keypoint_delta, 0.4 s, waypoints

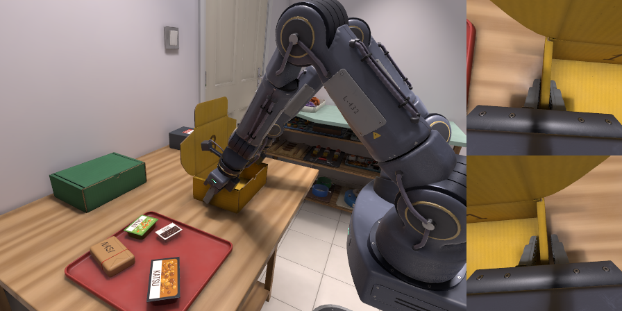R 42 422 876, -43 87 23, 47 0 88, 23. L -52 424 690, -41 88 23, 48 0 88, 14. Base. Camera 1226, 2 38 92, 100 -4 0

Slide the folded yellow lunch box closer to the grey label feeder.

R500503500496498499501498506 L499502501499495514487495494 B500500500
